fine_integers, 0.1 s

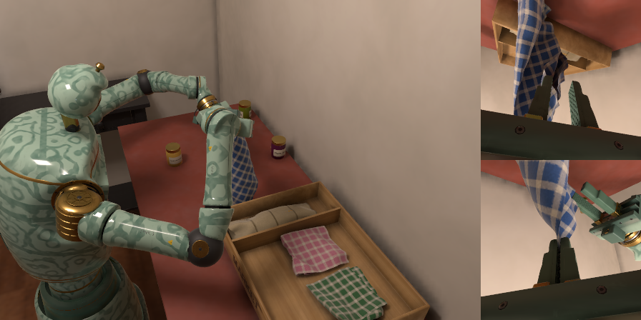R 578 -108 295, 48 68 -55, -82 58 -1, 2. L 581 -16 197, 28 -77 -57, 94 34 1, 24. Base. Camera 239 -1020 906, 28 75 -60, 93 -35 -1
57752,-10824,29475,-10206,19572,5382,212,58053,-1582,19670,13006,18495,-6741,2365,0,0,0

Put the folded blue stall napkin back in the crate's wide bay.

57749,-10837,29490,-10197,19571,5382,0,58319,-2383,19081,13001,18496,-6748,2365,19,-1,0
